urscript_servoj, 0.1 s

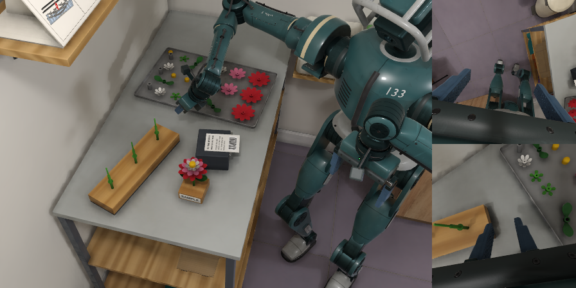R joints 58 88 -76 119 49 -90 -62, 348 -517 133, 8 -56 -83, -99 -14 0, 36. L joints 112 38 -77 104 -66 110 -108, 390 147 400, 0 0 -100, 0 -100 0, 110. Torso joints 422. Base. Camera 997 346 1197, -44 -47 -76, -73 68 0
servoj([1.0071, 1.5423, -1.3203, 2.0852, 0.8594, -1.5788, -1.0823]) # right
rq_move(172) # right
servoj([1.9516, 0.6692, -1.3492, 1.8106, -1.1480, 1.9246, -1.8881]) # left
rq_move(0) # left
set_torso([0.422])
set_base([0.000, 0.000, 0.0000])

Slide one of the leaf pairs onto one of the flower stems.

servoj([0.9384, 1.6642, -1.3643, 2.1752, 0.8547, -1.5230, -0.9540]) # right
